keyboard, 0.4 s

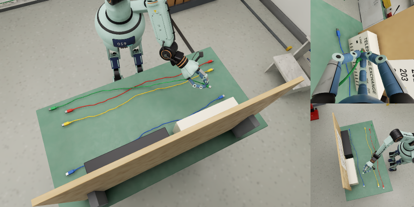R 290 835 502, 78 45 -43, -21 -45 -87, 4, tips 0 -13 146, 2 1 144, -11 9 145. Base. Camera 1018, 4 91 42, 100 -4 0

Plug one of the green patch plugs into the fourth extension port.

> a43 f33 s37 k1 e16 x4
